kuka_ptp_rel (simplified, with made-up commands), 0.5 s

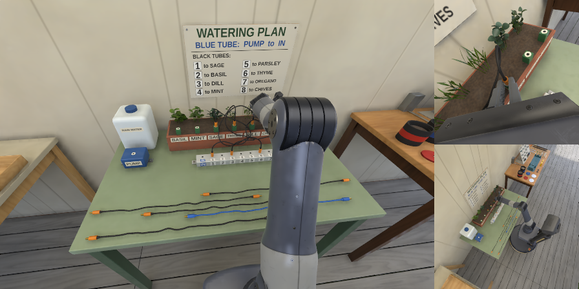R joints 8 40 67 -39 38 56, 702 -179 145, 55 -47 -69, -65 -76 1, 12. Torso joints 375. Base. Head -6 41. Camera 25 145 609, 75 -7 -66, -10 -100 0

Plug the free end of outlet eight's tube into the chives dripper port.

PTP_REL {A1 -0.02, A2 0.01, A3 -0.13, A4 0.07, A5 0.22, A6 -0.18}
GRIP(24.1)
